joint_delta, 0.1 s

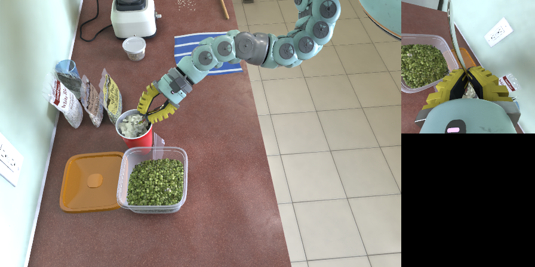R joints -53 0 -24 27 -7 -18 -95, 385 446 195, 22 87 -45, 73 16 66, 0. Torso joints 824. Camera -25 715 802, 37 -42 -83, -76 -65 -2

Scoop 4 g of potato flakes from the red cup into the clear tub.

R547500506485546509507500
